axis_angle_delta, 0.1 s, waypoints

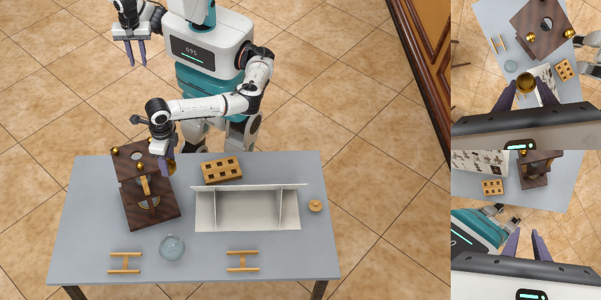R 291 -140 505, 0 0 -100, 56 -83 0, 32. L 572 203 432, 0 0 -100, -93 -38 0, 53. Base. Camera 1207 873 1655, -51 -35 -79, -55 84 -2

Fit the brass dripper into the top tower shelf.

right position: 0.0 0.1 0.0; rotation: 0.85 0.17 -0.51 0.9
left position: -2.0 -13.6 1.4; rotation: -0.01 0.14 -0.99 0.6; gripper: 4.3
base: 0.0 0.0 0.0
